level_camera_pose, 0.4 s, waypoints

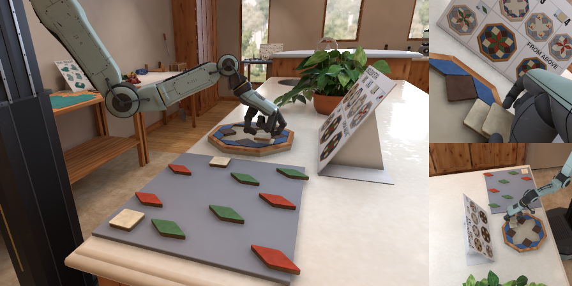R 159 329 910, -1 100 0, 94 0 -34, 30, tips 21 23 131, 22 90 131, 8 54 76, -14 50 68. Base. Camera 1297, -1 36 93, 100 3 0
R540582477499600500594500466030t500500500i500500500m500500500r500500500 B500500500

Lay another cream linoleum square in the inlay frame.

R549582500500600500594500466014t500506499i501495499
